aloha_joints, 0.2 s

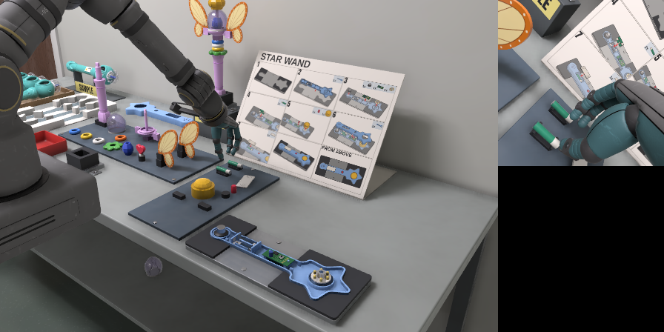R joints -21 53 -32 99 -70 -21 84, 578 -30 63, 0 0 -100, 100 0 0, 24, tips 13 21 105, 20 57 106, 6 58 105. Torso joints 574. Base. Camera -223 -732 527, 71 56 -43, 62 -79 0
[-0.359, 0.925, -0.564, 1.735, -1.219, -0.371, 1.471, 0.29, 0.013, 0.021, 0.105, 0.020, 0.057, 0.106, 0.006, 0.058, 0.105, 0.574, 0.000, 0.000, 0.000]

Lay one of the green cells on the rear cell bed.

[-0.373, 0.973, -0.561, 1.723, -1.124, -0.375, 1.409, 0.29, 0.013, 0.021, 0.104, 0.020, 0.057, 0.106, 0.006, 0.058, 0.105, 0.574, 0.000, 0.000, 0.000]
